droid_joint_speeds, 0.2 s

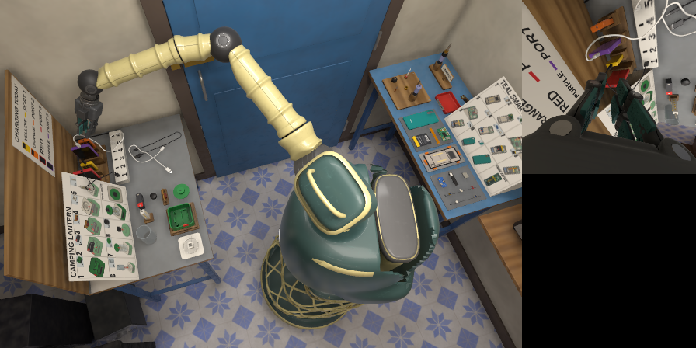R joints 127 47 43 76 131 52 120, 942 -418 1122, 41 30 -86, -88 38 -28, 20. Torso joints 634. Base. Camera 252 319 2322, 1 -41 -91, -100 1 -1

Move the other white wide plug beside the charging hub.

[-0.01, 0.16, 0.22, 0.05, -0.10, 0.27, -1.12, 0.82, 0.000, 0.000, 0.000, 0.00]
